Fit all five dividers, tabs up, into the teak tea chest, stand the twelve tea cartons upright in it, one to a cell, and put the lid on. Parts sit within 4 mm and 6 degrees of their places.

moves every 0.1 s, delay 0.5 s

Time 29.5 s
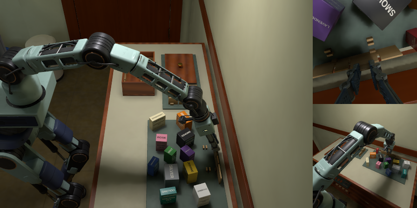C545 R560750445541591500499500600023e454646455

R478478531500472501500
R477486533500470501500
R476491534500471500500
R475495536500471500500
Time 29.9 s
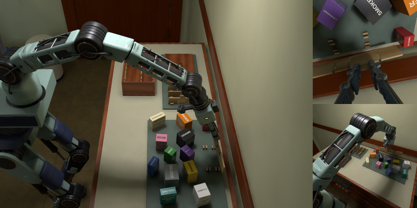C545 R558734448541591504489501599023e449635454

R475497535500471501500
R475500534501471501500
R475501534501471500500
R474500535500471500500
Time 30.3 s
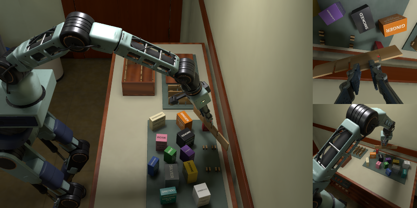C545 R548723461536591519450502587023e441626449

R474500535500471500500
R475500534500471500500
R475500533500471500500
R475500534500471500500
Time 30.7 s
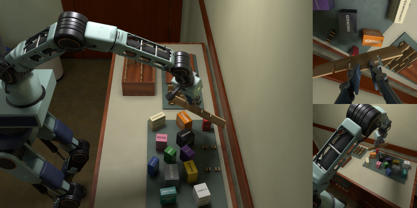C545 R537722476525591532418502557023e438624445

R475500534500471501500
R474500535500471501500
R475500534500472500500
R475500533500472500500
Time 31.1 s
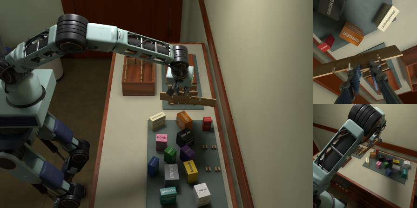C545 R525722491509591539401503516023e439625445

R475500533500471500500
R475500534500471500500
R475500534500471500500
R475500534500471500500
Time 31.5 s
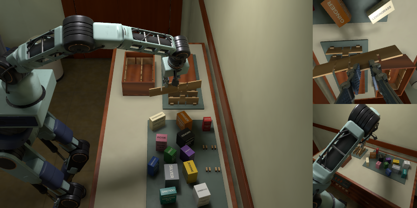C545 R514722506491592539404503471023e443628449

R474501534501471500500
R474501534501471500500
R475501533500473500500
R473502536500473500500
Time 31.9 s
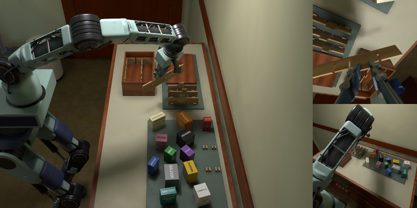C545 R502722521475592531425503433023e447631457

R472504538500476499500
R472506537500482499500
R475508533500489500500
R483511524
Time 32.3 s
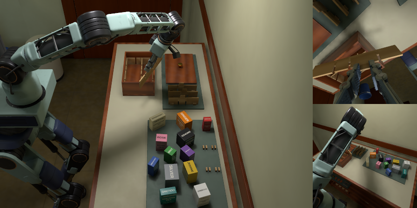C545 R491722535464592518462503408023e451634469

R491511514501499500500
R496507505
hold
hold
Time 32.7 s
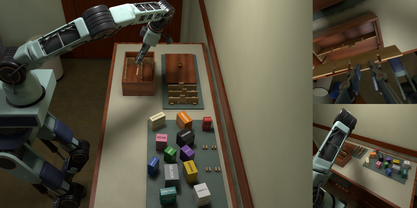C545 R479724552461592504496503400023e452637483

hold
R500501500500500501500
R500502500499500501500
R500505500
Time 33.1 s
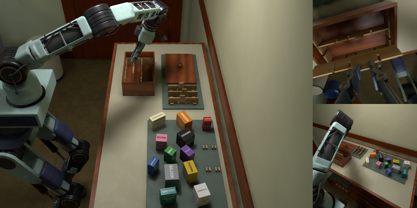C545 R474728559460592502501503400023e452639488

R500506500
R500505500
R500502499
hold
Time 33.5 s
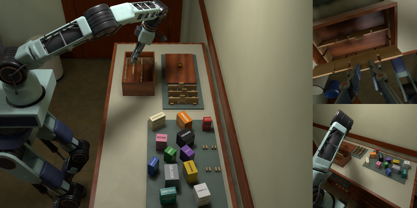C545 R474728559460592503501503400023e452639488

R500501499
R500504499
R500507499
R500509500
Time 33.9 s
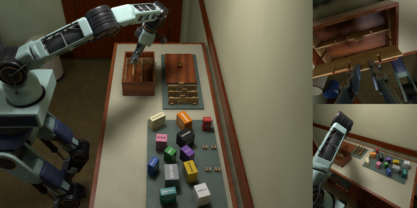C545 R474731559460591502501502400023e452641489

R500510501
R500511501499500500500
R500511501
R500508501
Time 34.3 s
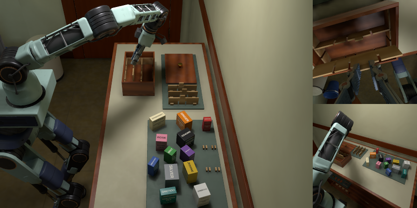C545 R473732558460592502501502400023e453641488

R500505501
hold
R500501500
hold
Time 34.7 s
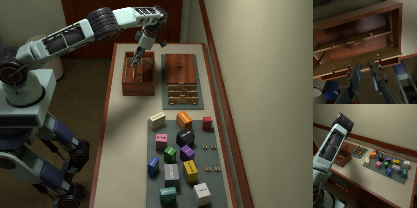C545 R474736558460591501501502400023e453643489

hold
hold
hold
R500500499
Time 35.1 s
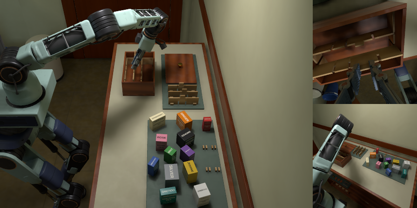C545 R474739559460592501501502400023e454645490

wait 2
R500501500
R500502500
R500503500
R500503500
hold
R500500500500500499500
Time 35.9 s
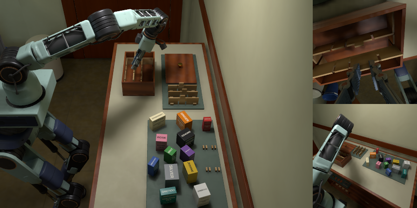C545 R474739558460592501501502400023e454644490

hold
hold
hold
R500502500
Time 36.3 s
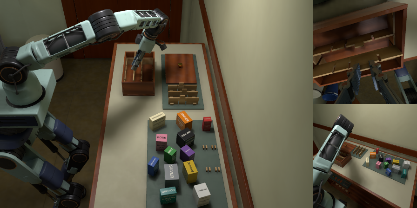C545 R474740558460591501501502400023e454645490

R500504500
R500504500
hold
hold
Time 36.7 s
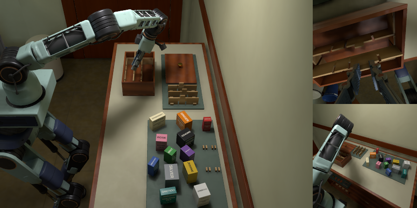C545 R474740558460592501501501400023e454645490

hold
R500505500
R500510501
R500512501499500501500
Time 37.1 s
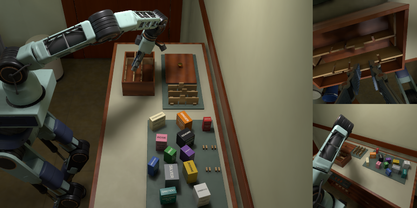C545 R474741558460592501501502400023e454645490

R500511500
R500512500
R500511500
R500507501
hold
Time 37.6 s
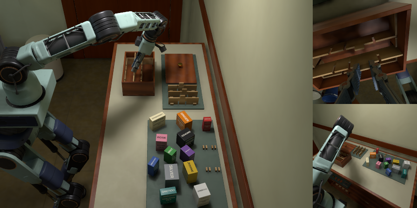C545 R473743559460592501501502400023e454647490

R500502500
R500503500
hold
hold
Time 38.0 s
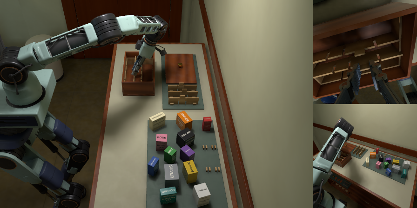C545 R474748559460591500501501400023e455650492

hold
R500501500
hold
R500501500
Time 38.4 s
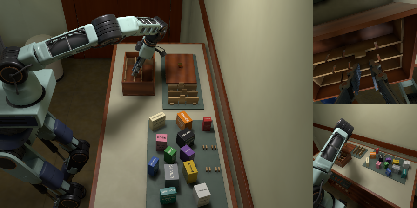C545 R474750559460592500501501400023e456651492

R500501500499500500500
hold
hold
hold
R500500500500500500513
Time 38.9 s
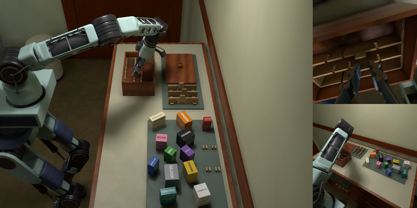C545 R474750559460592500501501400023e456651492

hold
hold
hold
hold
hold
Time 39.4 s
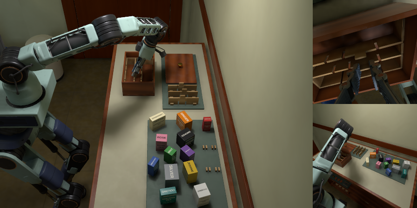C545 R474751559460592499501500400023e456651493

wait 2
R500491500
R501481499
R503470499
R506467498500503500483
R514476496500512499500
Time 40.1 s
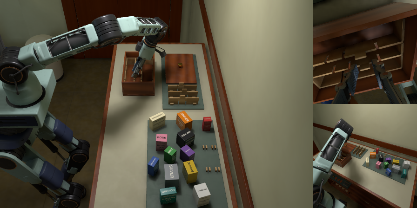C545 R474751559460592499501500400036e456651493

R520489493500522499500
R521496493500527499500
R518498495500529498500
R515499496499529498500e497489480
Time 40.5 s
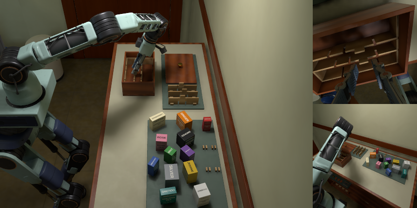C545 R474743559460592500500500400036e454647492

R515500495499529498500e496488482
R516500495499529499500
R516500495499530499500
R515500495499529498500
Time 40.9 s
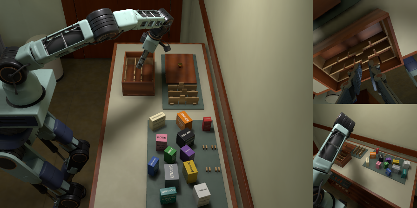C545 R482736556463592511472500404019e453642486

R515500495499529498500
R516501495498529499500
R516501495498529500500
R515501495498529500500
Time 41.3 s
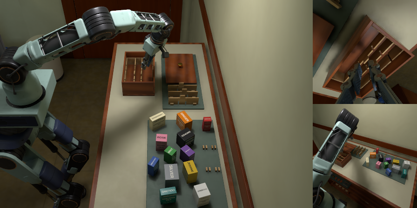C545 R489736554473593524433500426019e452636478

R515501495498529499500
R515501495498529499500
R516501495498529500500
R516501495498529501500
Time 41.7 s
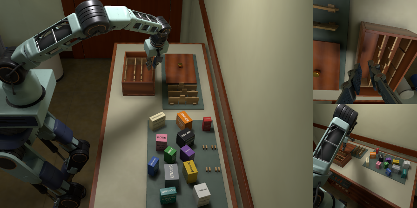C545 R496736552488594531407500463019e448629476

R516501495498530500500
R515501494498529500500
R515501494498529501500
R516501494498529501500
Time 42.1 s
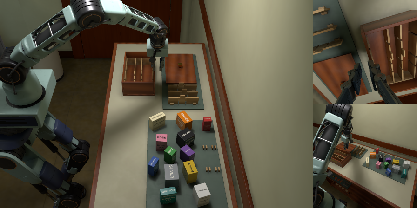C545 R502737550503595530400501507019e444624480

R515502495498529501500
R515502495498530501500
R515503494499530502500
R515503494499530502500
